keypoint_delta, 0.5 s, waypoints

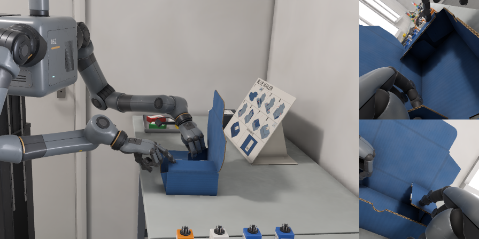R -55 530 1307, 39 91 16, 92 -37 -13, 31, tips 23 30 122, 30 111 121, 6 44 75, -13 40 66. L 88 559 1492, 32 94 -12, -32 22 92, 0, tips 14 -31 107, 24 -45 106, 6 -45 62, -14 -43 56. Base. Camera 600, 1 27 96, 100 -5 0

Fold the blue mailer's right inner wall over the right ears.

R502501500516494497485507502t500499500i499487504m500500499r500500500 L502516501497500499497500499t505487493i499514489m500501502r500500500 B500500500
